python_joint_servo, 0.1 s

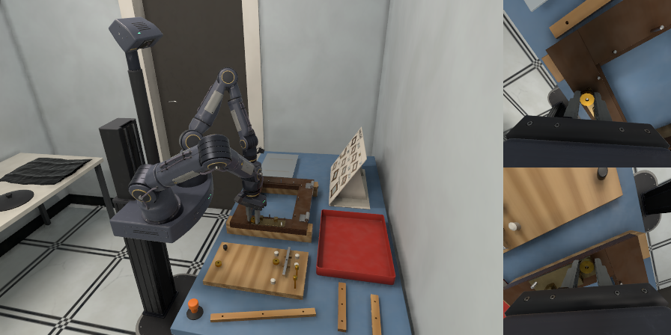R joints -2 60 32 107 -66 51 9, 397 -8 88, 0 0 -100, -95 32 0, 28. L joints 30 29 9 131 -64 25 -87, 314 304 89, 1 0 -100, 83 -55 1, 25. Torso joints 594. Base. Camera 705 -1111 907, -24 86 -45, 97 24 -5
right.servo_j([-0.035, 1.048, 0.557, 1.866, -1.160, 0.894, 0.154])
right.gripper.move(0.028)
left.servo_j([0.532, 0.501, 0.150, 2.284, -1.109, 0.438, -1.525])
left.gripper.move(0.025)
torso.move(0.594)
base.move(0.000, 0.000, 0.000)

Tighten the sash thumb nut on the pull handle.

right.servo_j([-0.089, 1.019, 0.487, 1.867, -1.100, 0.844, 0.619])
right.gripper.move(0.018)
left.servo_j([0.609, 0.506, 0.245, 2.283, -1.158, 0.484, -1.981])
left.gripper.move(0.040)
